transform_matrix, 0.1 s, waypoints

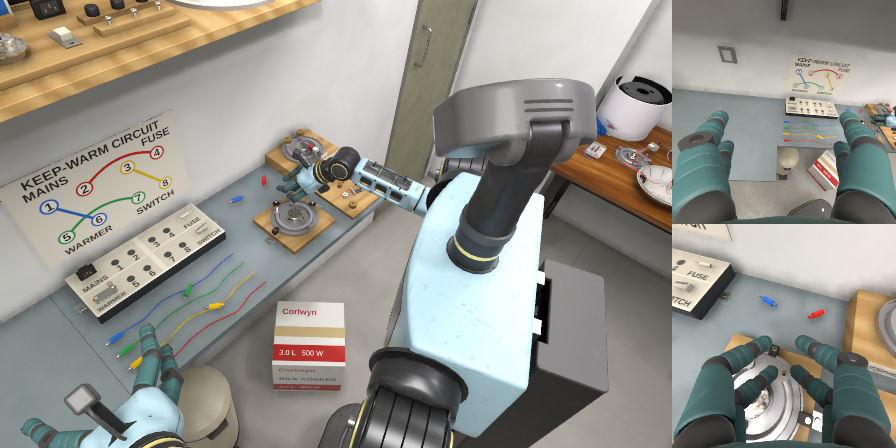R 514 -419 91, 72 -2 -70, -1 -100 2, 23, tips 19 -20 131, 19 20 131, -19 14 130, -19 -14 129. L 384 315 487, 81 -37 -46, -35 -93 12, 112, tips 19 66 131, 19 -66 131, -19 -66 131, -19 66 131. Base. Camera 124 412 976, 18 -64 -75, -93 -36 8
right matrix: 0.695 -0.013 0.719 0.514 0.003 -1.000 -0.022 -0.419 0.719 0.017 -0.695 0.091; gripper: 0.023; thumb: 0.019 -0.020 0.131; index: 0.019 0.020 0.131; middle: -0.019 0.014 0.130; ring: -0.019 -0.014 0.129
left matrix: 0.473 -0.351 0.808 0.384 -0.064 -0.928 -0.366 0.315 0.879 0.122 -0.462 0.487; gripper: 0.112; thumb: 0.019 0.066 0.131; index: 0.019 -0.066 0.131; middle: -0.019 -0.066 0.131; ring: -0.019 0.066 0.131
base: 0.000 0.000 0.000

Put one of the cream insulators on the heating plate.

right matrix: 0.697 -0.016 0.717 0.514 0.002 -1.000 -0.024 -0.418 0.717 0.018 -0.697 0.089; gripper: 0.024; thumb: 0.019 -0.021 0.131; middle: -0.019 0.010 0.129; ring: -0.019 -0.010 0.128
left matrix: 0.473 -0.351 0.808 0.383 -0.064 -0.928 -0.366 0.315 0.879 0.121 -0.461 0.487
